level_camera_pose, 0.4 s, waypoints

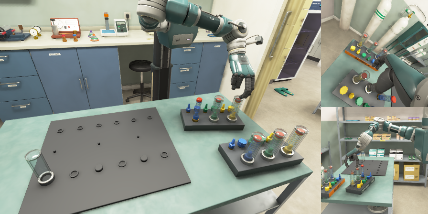R 322 314 587, 1 100 0, 18 0 -98, 53, tips 14 13 124, 24 81 125, 6 81 126, -10 40 63, -21 39 57. Base. Camera 501, 2 57 82, 100 -4 0
R580579397501600500518500402053t500500500i500500500m500500500r500500500l500500500 B500500500

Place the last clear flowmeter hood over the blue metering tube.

R548574382501600500508500400053i500499499r500500503l500500503
